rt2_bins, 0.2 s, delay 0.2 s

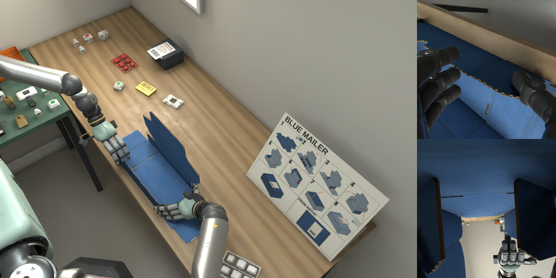R 525 -78 31, -8 79 -60, -100 -9 1, 126, tips 0 -82 141, 23 73 146, 0 78 145, -23 82 142. L 442 179 74, 1 -64 -76, -10 76 -64, 54, tips 0 37 145, 23 -35 147, 0 -35 147, -23 -35 147. Base. Camera 234 -623 1200, 37 47 -80, 78 -62 0

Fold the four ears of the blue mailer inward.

0 128 128 128 128 128 128 2 128 131 128 128 127 128 128 127 128 128 127 128 144 114 127 128 128 128 144 128 128 128 128 128 128 128 128 128 128 128 128 128 128 128
